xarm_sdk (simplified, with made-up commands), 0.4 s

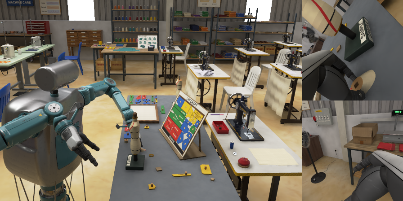R 487 -315 358, 65 30 -70, 44 -90 3, 63, tips 15 -6 125, 15 100 126, 6 44 74. L 398 341 17, 19 10 -98, -67 74 -5, 14, tips 15 -25 124, 15 -65 126, 6 -44 66. Base. Camera 930 -1038 854, -30 90 -33, 95 32 1
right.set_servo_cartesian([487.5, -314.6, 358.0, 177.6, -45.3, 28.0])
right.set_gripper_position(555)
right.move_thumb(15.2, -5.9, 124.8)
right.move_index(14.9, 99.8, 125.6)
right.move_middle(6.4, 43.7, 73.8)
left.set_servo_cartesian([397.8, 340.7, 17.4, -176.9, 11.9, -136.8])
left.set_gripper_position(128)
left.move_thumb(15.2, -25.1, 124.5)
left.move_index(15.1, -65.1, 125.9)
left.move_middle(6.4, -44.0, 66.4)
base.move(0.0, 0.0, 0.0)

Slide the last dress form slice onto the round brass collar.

right.set_servo_cartesian([487.4, -314.5, 357.9, 177.6, -45.3, 28.0])
right.set_gripper_position(556)
right.move_thumb(15.2, -6.0, 124.8)
right.move_index(15.0, 99.4, 125.8)
right.move_middle(6.5, 43.3, 73.0)
left.set_servo_cartesian([397.2, 343.1, 19.5, -169.0, 11.9, -135.2])
left.set_gripper_position(0)
left.move_thumb(16.1, -33.7, 122.8)
left.move_index(16.2, -56.4, 123.7)
left.move_middle(6.3, -44.0, 66.2)
base.move(0.1, 0.0, 0.0)
